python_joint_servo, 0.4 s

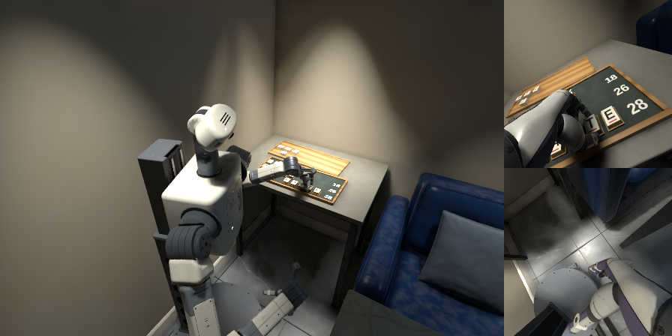R joints 15 29 -52 109 51 -84 54, 285 -30 623, -74 26 -62, 68 25 -69, 96, tips 15 -12 123, 21 106 124, 4 106 125, -13 107 122, -28 104 102. L joints -22 33 31 132 9 -92 67, 364 516 796, 23 2 -97, -33 -94 -10, 20, tips 16 -21 124, 15 -68 125, 7 -44 63, -10 -43 56, -22 -42 51. Torso joints 594. Base. Camera 371 -681 1672, -21 81 -54, 97 24 -2
right.servo_j([0.269, 0.505, -0.908, 1.901, 0.890, -1.458, 0.937])
right.gripper.move(0.096)
right.move_thumb(0.015, -0.012, 0.123)
right.move_index(0.021, 0.106, 0.124)
right.move_middle(0.004, 0.106, 0.125)
right.move_ring(-0.013, 0.107, 0.122)
right.move_little(-0.028, 0.104, 0.102)
left.servo_j([-0.376, 0.583, 0.543, 2.306, 0.153, -1.609, 1.163])
left.gripper.move(0.020)
left.move_thumb(0.016, -0.021, 0.124)
left.move_index(0.015, -0.068, 0.125)
left.move_middle(0.007, -0.044, 0.063)
left.move_ring(-0.010, -0.043, 0.056)
left.move_little(-0.022, -0.042, 0.051)
torso.move(0.594)
base.move(0.000, 0.000, 0.000)

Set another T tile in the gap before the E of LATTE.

left.servo_j([-0.367, 0.590, 0.550, 2.314, 0.162, -1.629, 1.158])
left.gripper.move(0.028)
left.move_thumb(0.016, -0.016, 0.124)
left.move_index(0.015, -0.074, 0.125)
left.move_middle(0.007, -0.045, 0.063)
left.move_ring(-0.011, -0.043, 0.056)
